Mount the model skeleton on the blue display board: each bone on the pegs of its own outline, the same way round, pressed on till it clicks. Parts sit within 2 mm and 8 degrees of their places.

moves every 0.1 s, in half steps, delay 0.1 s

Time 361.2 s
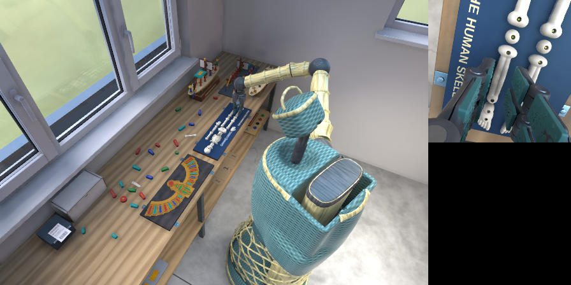C547 R545826627500600500411500546024e651719597

hold
R501500498500500500476
hold
R500500500
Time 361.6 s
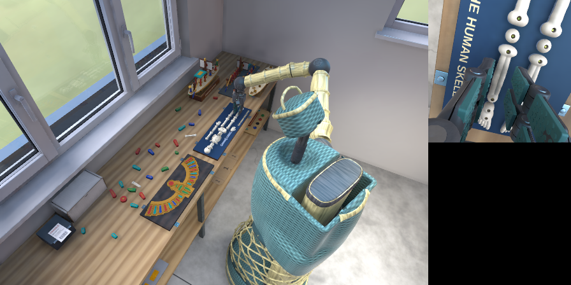C547 R545826627500600500411500546023e651719597

hold
R498500499
R499512497e499510504
R501526498e495516507
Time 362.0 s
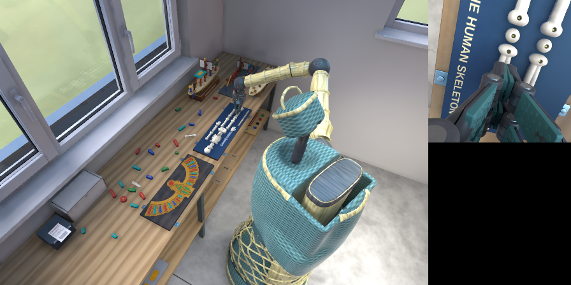C547 R545827627500600500411500546000e650719597

R500536500e494516506
R498536499e489514507
R498540499e489516507
R498548499e489518507
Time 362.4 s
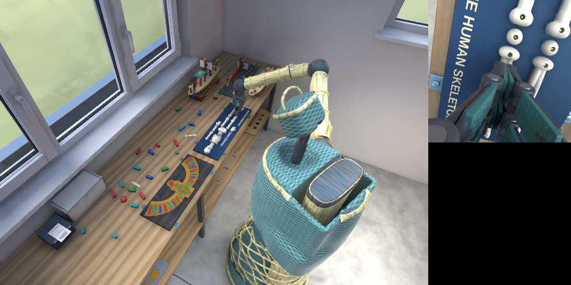C547 R545831627500600500411500546000e650722598

R500550500
hold
hold
R500516500
R497484497
